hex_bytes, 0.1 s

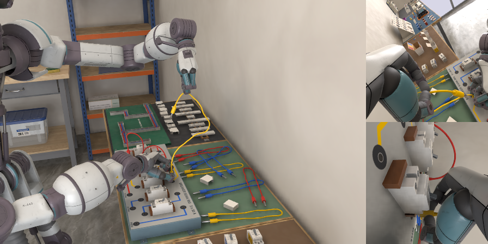R -59 767 1329, 81 57 14, -5 -17 98, 0, tips 23 44 132, 27 70 135, 9 55 79. L -1 467 1407, 0 100 -4, -24 3 97, 0, tips 24 -48 134, 28 -64 136, 9 -56 78. Base. Camera 843, -1 38 92, 100 4 0

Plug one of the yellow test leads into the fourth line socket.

8207F880C81B89A819FFF800800800800800800800800800800800800800800800FFC800800800800800800800800800800800800
